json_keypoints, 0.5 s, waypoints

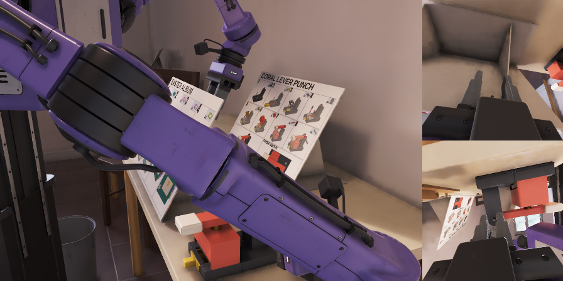R 493 -126 866, -48 82 -30, -86 -50 0, 16. L 327 197 993, -35 -20 -91, 50 -87 0, 37. Base. Camera 470 -656 1190, -15 94 -30, 99 16 -1
{"right": {"points": [550.9, -224.9, 902.1, 508.7, -117.0, 866.0, 477.9, -135.0, 865.9]}, "left": {"points": [368.7, 221.1, 1102.5, 340.8, 172.5, 992.6, 312.3, 221.9, 992.8]}, "base": [0.0, 0.0, 0.000]}

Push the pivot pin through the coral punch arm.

{"right": {"points": [561.2, -241.6, 929.8, 536.9, -123.4, 893.6, 470.3, -162.3, 893.4]}, "left": {"points": [368.7, 221.0, 1102.5, 340.8, 172.4, 992.6, 312.3, 221.8, 992.8]}}
